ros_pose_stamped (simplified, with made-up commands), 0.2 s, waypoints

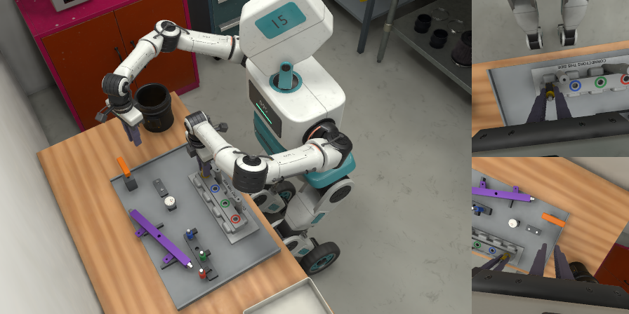R 545 -173 220, 0 0 -100, 30 -95 0, 19. L 368 -32 88, 1 0 -100, -5 100 0, 19. Base. Camera 652 873 1464, -24 -53 -81, -88 47 -5
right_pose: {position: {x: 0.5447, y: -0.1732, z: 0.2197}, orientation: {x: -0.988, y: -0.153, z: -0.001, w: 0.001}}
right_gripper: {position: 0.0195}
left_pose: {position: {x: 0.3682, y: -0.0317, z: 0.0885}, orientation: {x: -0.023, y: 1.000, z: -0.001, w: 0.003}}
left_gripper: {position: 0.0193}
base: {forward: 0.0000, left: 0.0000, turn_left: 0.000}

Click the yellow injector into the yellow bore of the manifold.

right_pose: {position: {x: 0.5446, y: -0.1732, z: 0.2191}, orientation: {x: -0.988, y: -0.152, z: -0.001, w: 0.000}}
left_pose: {position: {x: 0.3682, y: -0.0317, z: 0.0905}, orientation: {x: -0.022, y: 1.000, z: -0.002, w: 0.000}}
left_gripper: {position: 0.0353}
base: {forward: 0.0000, left: 0.0001, turn_left: 0.000}
